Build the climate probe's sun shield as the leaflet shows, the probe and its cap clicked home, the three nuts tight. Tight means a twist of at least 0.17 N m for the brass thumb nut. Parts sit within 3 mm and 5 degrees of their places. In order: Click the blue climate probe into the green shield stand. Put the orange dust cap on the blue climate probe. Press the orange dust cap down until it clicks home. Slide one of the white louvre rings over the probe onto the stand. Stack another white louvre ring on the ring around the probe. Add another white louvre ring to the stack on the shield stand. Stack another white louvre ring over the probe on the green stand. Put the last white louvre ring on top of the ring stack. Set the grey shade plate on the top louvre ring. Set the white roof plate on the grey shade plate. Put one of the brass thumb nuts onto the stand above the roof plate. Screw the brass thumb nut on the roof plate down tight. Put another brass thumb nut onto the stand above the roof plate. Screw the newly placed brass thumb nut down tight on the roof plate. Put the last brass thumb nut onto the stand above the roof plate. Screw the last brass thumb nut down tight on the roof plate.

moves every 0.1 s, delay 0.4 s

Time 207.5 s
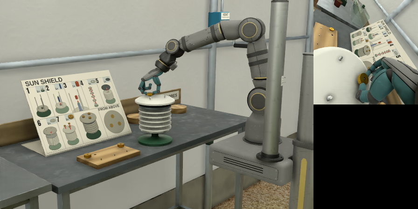C513 R493584656502600500401502514010t513523591i515554591m506537557e590516628

R500500500501561501500
R500500500501566501500m500501499
R499500500501567501500t501504498i501494498
R499500500501568501500t500502499i500498499
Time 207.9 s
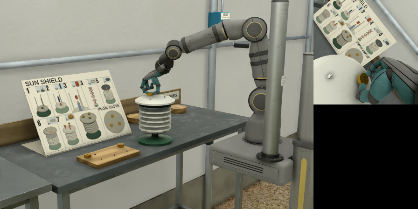C513 R494584656501600499433502574010t513523591i515554592m506537554e588517626

R499500500501564501500t501500500i500501500m500499501
R499500500501544500500t501499500i500502500
R500500501501522500500t501497500i500502500
Rt501497500i500502500
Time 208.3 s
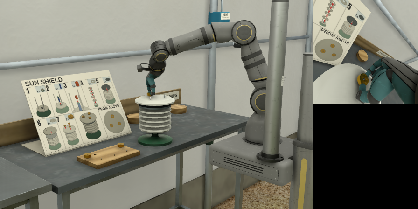C513 R494584656501600499498501600011t512522591i515554592m506538553e572523627

Rt500494500i499506499m500500501
Rt500495499i499505499m500500504
R500500501500498500500t501498499m500500505
R500500502500481500500t501501499i500501500m500500505
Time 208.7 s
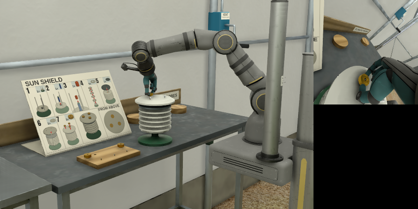C513 R494584655500600500546500589014t513520591i514557592m506536554e562528628

R500499503500459500500t501502500m500500504
R501499503500441500500m500500503
R501499502500435500500
R500499501500434500500
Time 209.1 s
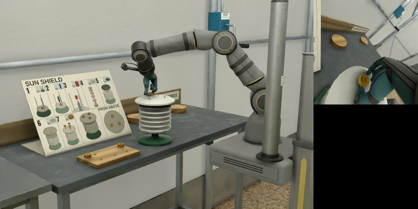C513 R494584655500600500541500591020t513516590i514562591m506536559e564528627

R500499501499434500500
R499499502499439500500
R499499502499446501500m500500501
R498499502500451501500
